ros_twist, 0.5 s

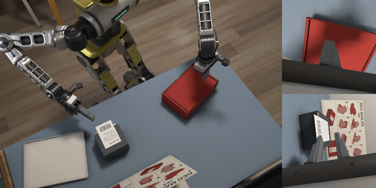R 284 -407 118, 97 11 -21, 21 2 98, 26. L 559 64 152, 18 -1 -98, -6 -100 0, 0. Base. Camera 792 -608 1235, -33 34 -88, 76 65 -4

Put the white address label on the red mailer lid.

right_twist: {linear: {x: 0.051, y: 0.017, z: -0.075}, angular: {x: 0.02, y: -0.19, z: -0.01}}
right_gripper: {position: 0.026}
left_twist: {linear: {x: 0.000, y: 0.000, z: 0.000}, angular: {x: 0.00, y: 0.00, z: 0.00}}
left_gripper: {position: 0.000}
cmd_vel: {linear: {x: 0.000, y: 0.000}, angular: {z: 0.000}}
